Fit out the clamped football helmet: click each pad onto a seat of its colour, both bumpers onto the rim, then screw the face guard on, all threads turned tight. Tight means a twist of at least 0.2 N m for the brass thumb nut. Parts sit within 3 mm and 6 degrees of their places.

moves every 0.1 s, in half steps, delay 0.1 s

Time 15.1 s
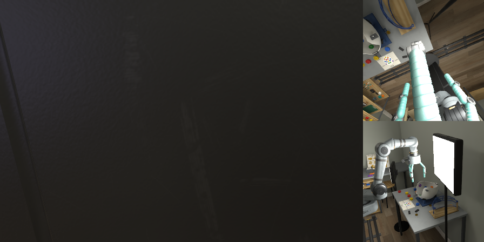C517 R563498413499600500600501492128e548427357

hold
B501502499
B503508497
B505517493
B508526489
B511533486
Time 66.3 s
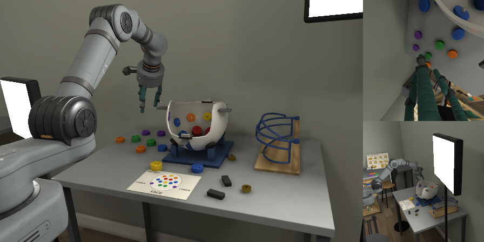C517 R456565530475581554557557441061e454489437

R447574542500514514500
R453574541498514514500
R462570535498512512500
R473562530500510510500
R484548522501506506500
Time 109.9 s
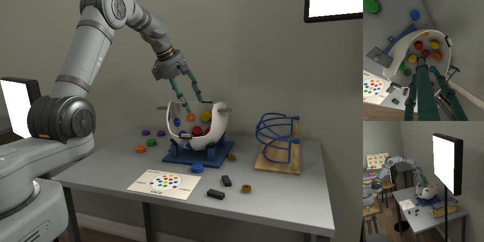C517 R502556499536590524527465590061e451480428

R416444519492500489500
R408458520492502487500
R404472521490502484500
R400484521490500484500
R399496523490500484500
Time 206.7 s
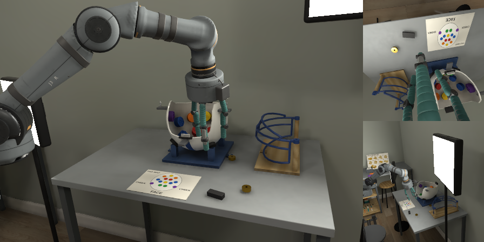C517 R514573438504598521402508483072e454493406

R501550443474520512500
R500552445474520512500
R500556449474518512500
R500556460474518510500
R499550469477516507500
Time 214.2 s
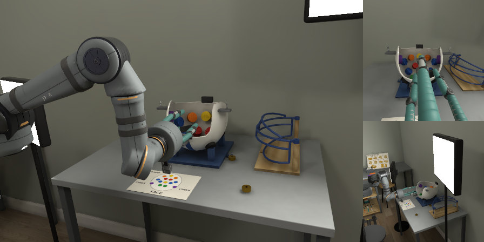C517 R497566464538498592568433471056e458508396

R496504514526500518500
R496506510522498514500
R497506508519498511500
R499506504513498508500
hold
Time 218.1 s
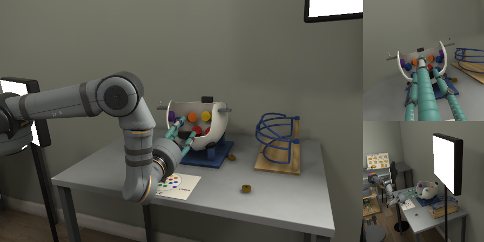C517 R496573467539482590576451458056e463527400

hold
R499494496
R496486489
R494480485
R494476485496500497500
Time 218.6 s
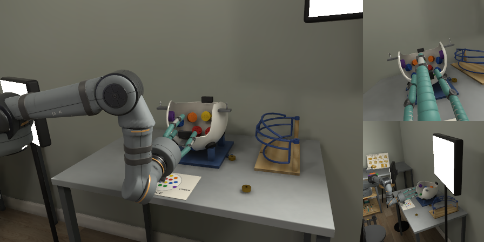C517 R495572466539483590576451457067e463526399

R495480491489498492500
R494486497480496487500
R495484505474494482500
R495478509473492480500
R492476511473492480500
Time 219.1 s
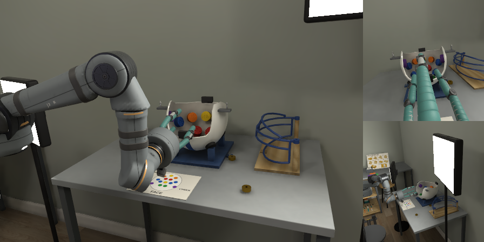C517 R494566464536492593572439467067e460514396

R490476513473490480500
R488476514473488480500
R488476514473488478500
R483476516475488478500
R479476515475486478500
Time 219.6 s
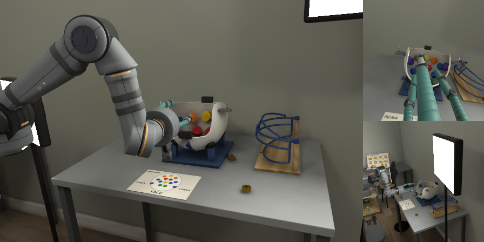C517 R491560468527511596560420492067e452496398

R477476515475486476500
R476476514477484476500
R470476514479484477500
R466478513479484477500
R464478513479482477500
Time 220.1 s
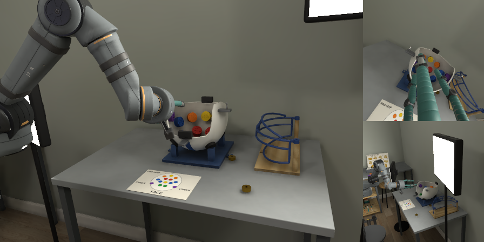C517 R485553472518528594540410519067e439483402

R461478514481482477500
R459480514482482475500
R455480513482480475500
R453480513484478475500
R451484513483478477500
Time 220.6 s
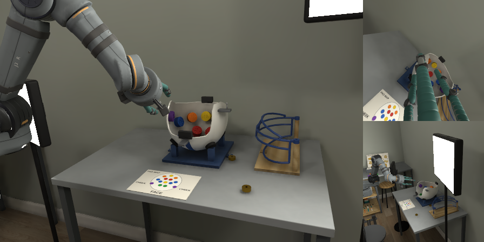C517 R475548475511541590517410539067e424474406

R451486513483478477500
R450484512486478476500
R448484512488476476500
R448486512487476478500
R449486514487476478500
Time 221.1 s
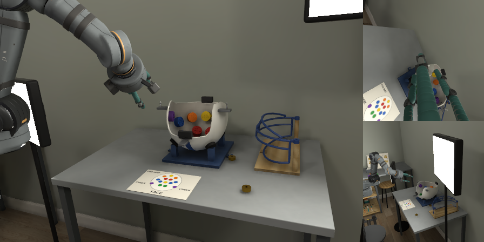C517 R459543479503554584483417554067e410468409

R447486514487474478500
R447484514487474478500
R449484514489472480500
R449484514489472480500
R451482515489472480500
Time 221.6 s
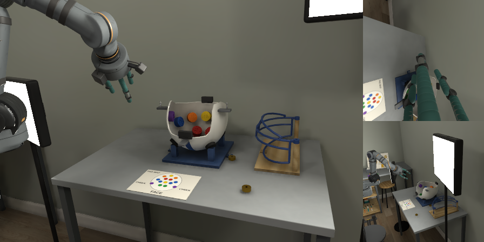C517 R445538483496564576453431556067e397466411

R455478513491474482500
R462478512494476487500
R474482510495482491500
R483486507497488493500
R489492504499494496500
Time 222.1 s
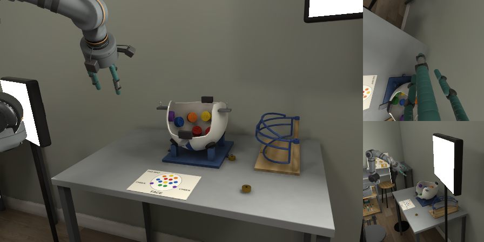C517 R434533487490572569432444548067e390465412

R496496501
hold
hold
hold
B500496500
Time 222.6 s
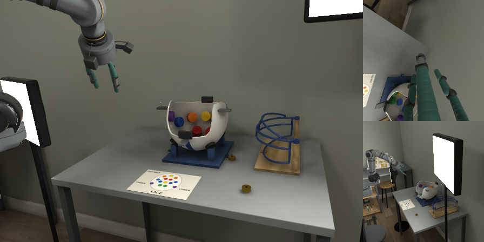C517 R433532487489572568430446546067e389465411

B500488500
B500479500
B500470500
B500463500
B500456500
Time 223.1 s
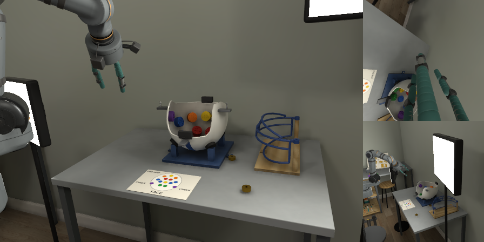C517 R440532484490572568430446546067e396465408

B500450500
B500444501
B499439501
B499435500
B500433500
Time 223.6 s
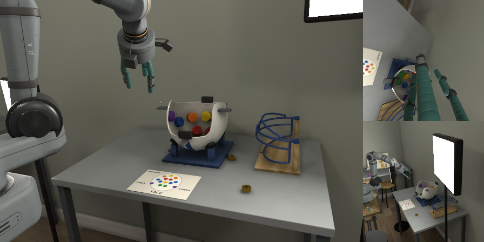C517 R467532473489572568430446546067e423465397

B500432500
B500432500
B500432500
B500433501
B500436501
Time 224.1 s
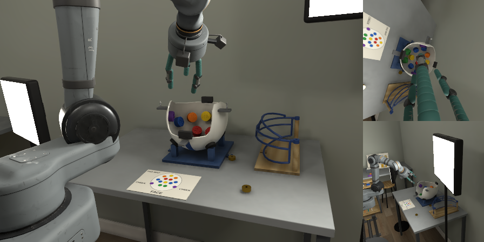C517 R502532458489572568430446546067e458465383

B499440500
B499445500
B500450500
B500456500
B500464500
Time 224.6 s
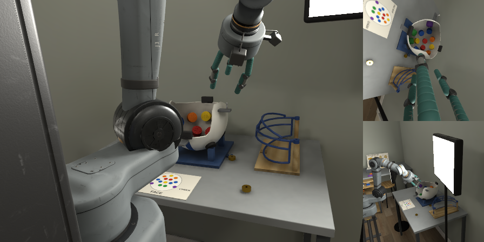C517 R531532446489572568430446546067e488465370

B500472500
B500480500
B500488500
hold
hold
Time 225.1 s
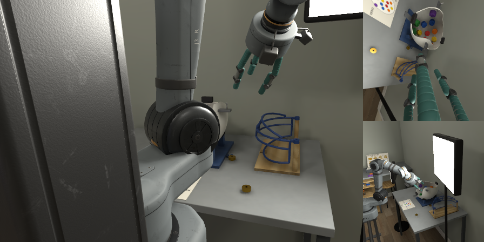C517 R545532440489572568430446546067e501465365

R498500502499496494475 B500500500
R503502505500494488500
R507502509500490484500
R508502515499486478500
R508502524498484471500
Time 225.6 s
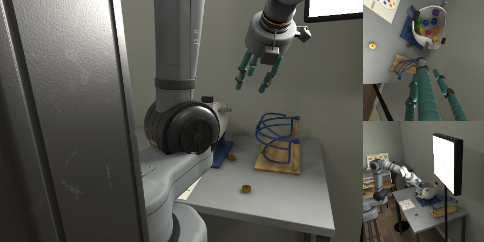C517 R545532441491573568425450544058e500465365

R512504528497482469500
R514506530497482469500
R517508533497482469500
R517508535497482469500
R517508537497482469500
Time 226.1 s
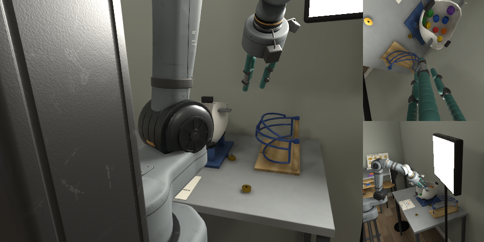C517 R549534449501576564407477529042e500465369

R516510539497480469500
R516512539495480469500
R518516539492482470500
R520518542492482470500
R522520544494480471500
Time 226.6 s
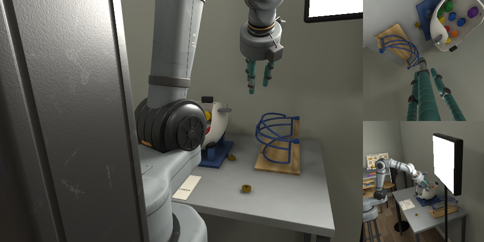C517 R554537460511578561401506511042e502467376

R522520544492480470500
R522524544490480470500
R523526546490480472500
R523528548490480472500
R525532548490480472500
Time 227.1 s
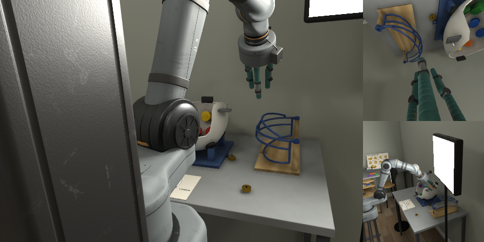C517 R560544472521579557406533489042e506470387

R525534548490480472500
R525536550490480472500
R525538550488480472500
R526540553488480472500
R526544553488480474500
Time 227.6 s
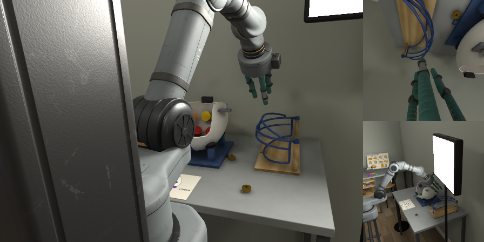C517 R567553486531579553422553467042e511478401

R529546551486480474500
R527546547488482476500
R524546542489484478500
R521538532493488483500
R517528521496492487500
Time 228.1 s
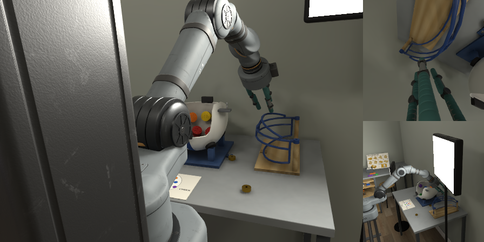C517 R574566499539578549443562446042e515492415

R509514509
R504504503
hold
hold
hold
R512520514
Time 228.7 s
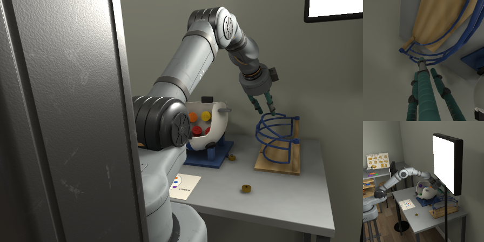C517 R577570502542577549449564443042e516496418

R524542528
R530552531
R528544529500500500500
R519532521
R514524516
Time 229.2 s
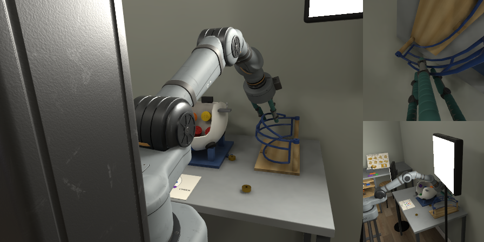C517 R582579508541577549448564443042e521509423

R508514511
R505508507500500500460
R504504503500500500460
R502502502500500500460
R500502502500500500463
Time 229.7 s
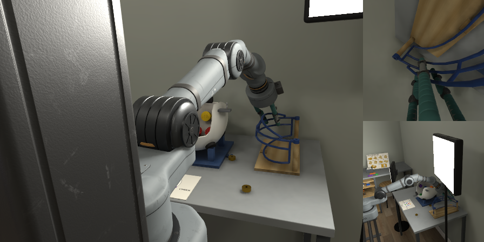C517 R584583511541577548449564443040e524516425

hold
hold
hold
hold
hold
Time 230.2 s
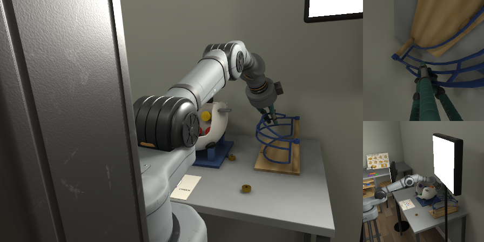C517 R584584511541577548448564443016e524516426

hold
hold
R502482500
R498462498
R485442494496494501500
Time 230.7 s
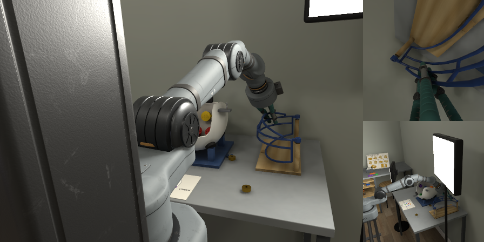C517 R585583511542577549448564444014e524516425

R470430487491492503500
R452424482489486504500
R441422477487480506500
R434424471485476506500
R430426471485474504500
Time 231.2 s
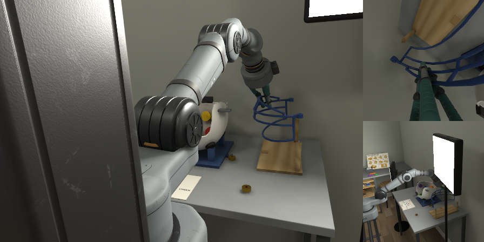C517 R576564508535580548453559434014e521503421

R426432470485472504500
R424434468485472504500
R422436468487470504500
R420438467487468504500
R418442465489468504500
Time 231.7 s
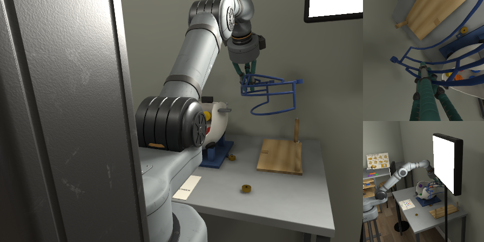C517 R556545501520586546472550418014e516491415

R414448464489468504500
R411456462491468505500
R407464461493468505500
R405474459493468505500
R403484459495466505500
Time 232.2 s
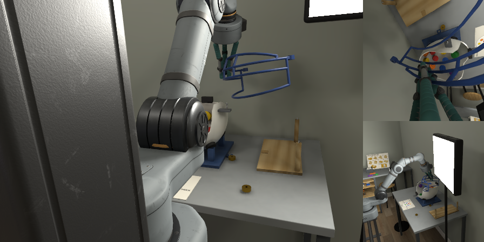C517 R535533493504589545494545411014e509481407

R402496456497468508500
R402502454499468508500
R403504457499468506500
R405508459501470504500
R403514461503470507500
